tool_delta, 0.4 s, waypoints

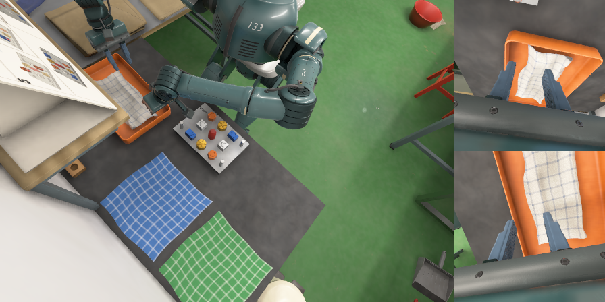R -251 685 564, 23 94 -25, -74 0 -67, 40. L -112 683 410, -24 94 24, -73 -1 -68, 40. Base. Camera 800, 15 92 36, 99 -16 0

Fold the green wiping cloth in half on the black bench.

R500500500 L500500500 B501513500
